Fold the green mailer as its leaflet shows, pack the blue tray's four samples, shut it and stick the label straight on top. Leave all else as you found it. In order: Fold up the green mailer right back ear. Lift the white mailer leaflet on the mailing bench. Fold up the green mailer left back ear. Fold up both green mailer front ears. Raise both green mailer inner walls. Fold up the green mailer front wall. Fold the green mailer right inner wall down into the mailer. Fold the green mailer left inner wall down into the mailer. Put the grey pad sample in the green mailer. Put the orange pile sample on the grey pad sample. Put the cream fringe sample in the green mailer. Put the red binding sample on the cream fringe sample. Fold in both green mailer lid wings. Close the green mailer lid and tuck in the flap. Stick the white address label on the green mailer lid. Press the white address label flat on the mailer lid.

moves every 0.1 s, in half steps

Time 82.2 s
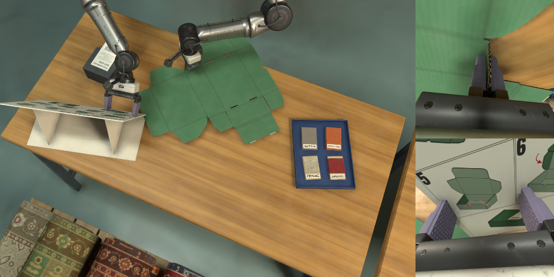C567 R422835418482562424403504526094e399763515 L481857481499600496454503589004e562804502

L488506543508482498500
L495508538508486498500
L500508534508488498500
hold
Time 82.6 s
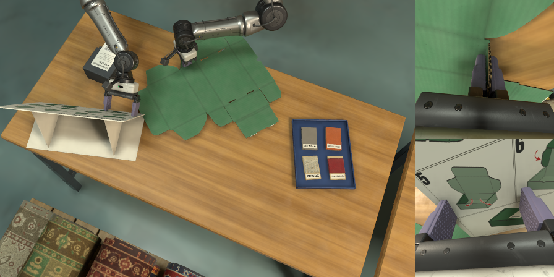C567 R421834417482562424404504526094e399763516 L477857484499600496449503586004e558805504

hold
hold
hold
hold
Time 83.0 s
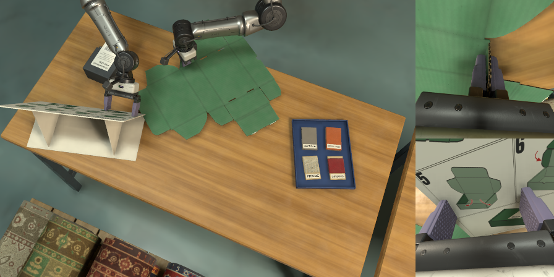C567 R422835417482562424404505526094e399763515 L477857485499600497448503585003e558806504

hold
hold
hold
hold
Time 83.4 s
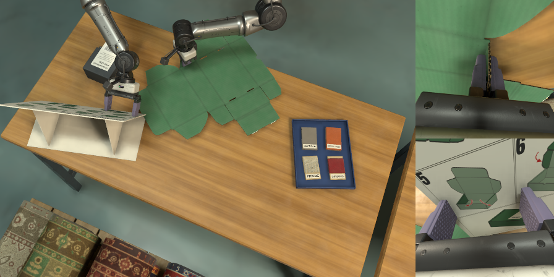C567 R422835417482562423404505526094e399763515 L477857485499600497448502585003e558806504

L519508515507498499500
R488524500 L528508511507502499500
R487526500 L544508499505510498500
R484528500 L557508488504516497500
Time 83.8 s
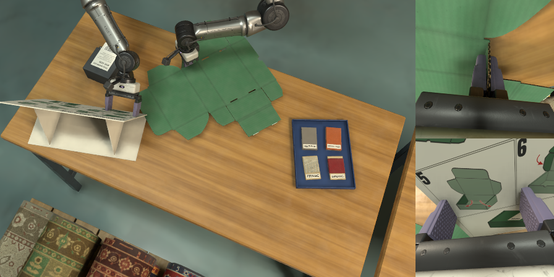C567 R423835417483562423403505525094e399764515 L480857483499600498452501588003e561804503

R479528500 L564508478504522497500
R473528499 L563508473504526497500
R479524497 L560508469504528497500
R479524500 L561508467502532496500
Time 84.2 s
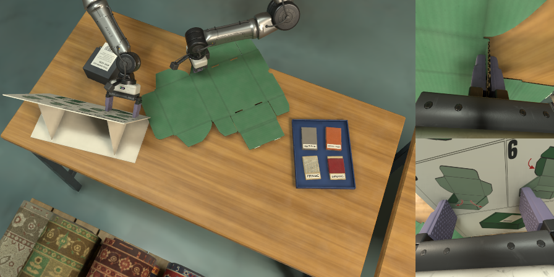C567 R422836417480562424404502527093e401764515 L490857476498600499464500593004e569800499

R483522502 L562508466502534496500
R486518501 L558508461502534496500
L557508454502532496500
L553508449499532497500
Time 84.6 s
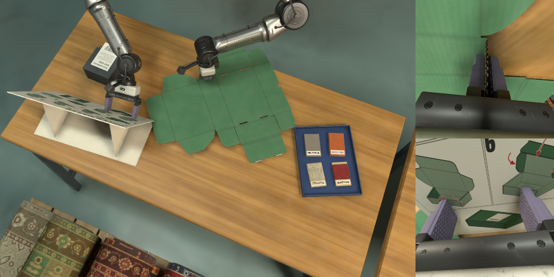C567 R421838418477563426404500529092e403765514 L499857467499600500483500599007e575794494

L548508449499532497500
L543508451499530497500
L535508462499524497500
L525506475498518499500
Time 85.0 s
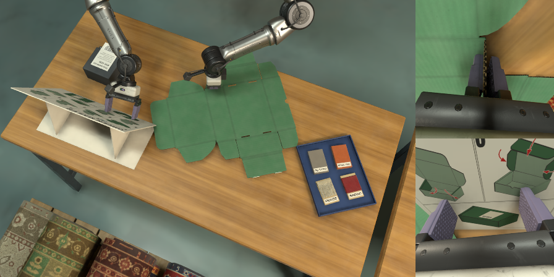C567 R421838417477564426404500529092e403765514 L505857457499600500499500600009e577790490

L517506489
hold
hold
hold
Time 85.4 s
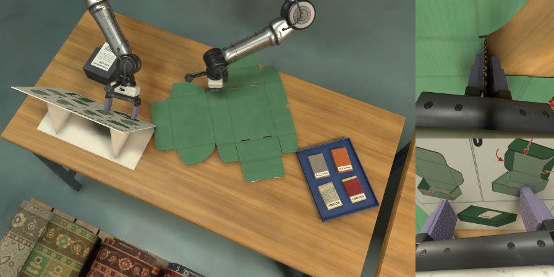C567 R421838417477564426404500529093e403765514 L506857455499600500502500600009e578789489

hold
hold
R498500508 L507506504501502498500
R501494519 L505506503501496498500
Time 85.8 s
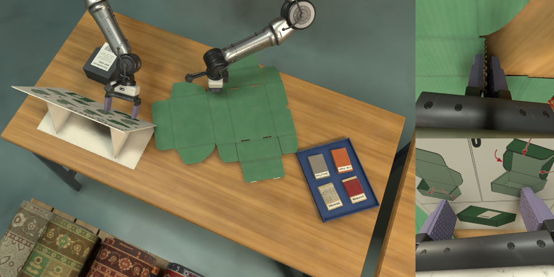C567 R421838418477564427405500530094e402765515 L507857455500600500501500600009e578789489

R511482534 L501504503500486500500
R518472542e456476510 L497502501499480502500
R517460536497500501500e457472508 L496502498499482502500
R510452524492498502500e461474508 L496500498499488502500
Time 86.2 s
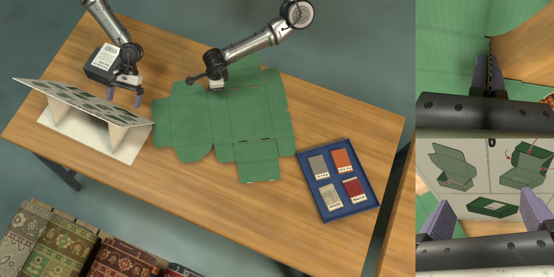C567 R424831426477563426404500529094e394761517 L507858455501600500487500599003e577790490

R498438499484498505500e468478508 L495500502499490502500
R486426479476496507500e475476504 L492500507
R481418464471496507500e480478503 L488500514501494503500
R478414461468496508500e480474503 L481500522501492503500
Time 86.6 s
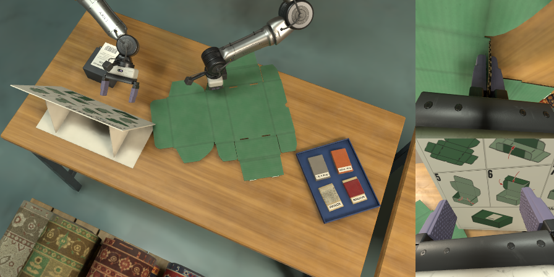C567 R421816421477548415404501527094e388756518 L505858457500600500483500599003e576791491

R478414461468496508500e483476502 L476500532499490502500
R478412461467494510500e486480501 L470500538499490502500
R480412462468494508500e488482500 L468500542501490503500
R478414461468496508500e491480500 L469500540501490503500
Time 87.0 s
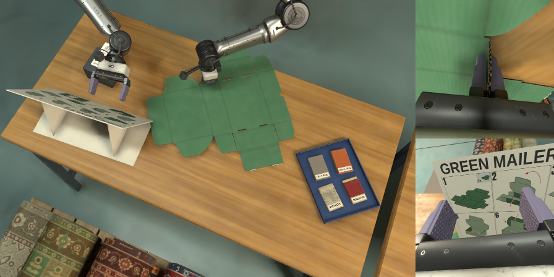C567 R417798413478526406403501523094e385752518 L499857465500600500476500597003e574794493

R477420455471496507500 L469500540501490503500
R477434446476496507500 L469500540500490500500
R479456429484498505500 L469502540500490500500e481512510
R481478414492498502500 L470500538501492503500
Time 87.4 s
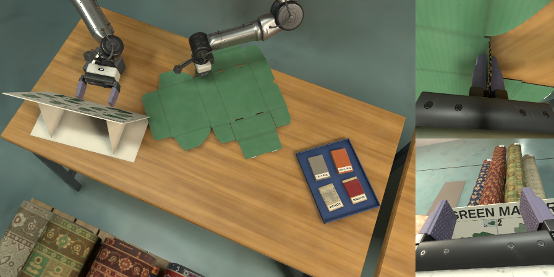C567 R412786401479511403402500521094e388749515 L493858473501600500469500595003e570797496

R484494425 L475500529500492504500
R489500449 L480500528501494503500
R493504476 L484502521499496502500
L489500512499496502500
